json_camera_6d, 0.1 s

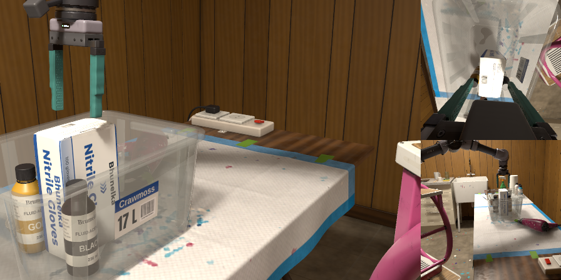R -219 -55 804, -6 98 21, 83 16 -53, 80. Camera 442, 0 -95 -30
{"arm": {"position": [-0.219, -0.055, 0.804], "rotation": [0.553, -0.148, 0.820, 0.831, 0.164, -0.531], "gripper": 0.080}}

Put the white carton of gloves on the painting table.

{"arm": {"position": [-0.218, -0.038, 0.807], "rotation": [0.553, -0.149, 0.820, 0.831, 0.164, -0.531], "gripper": 0.080}}
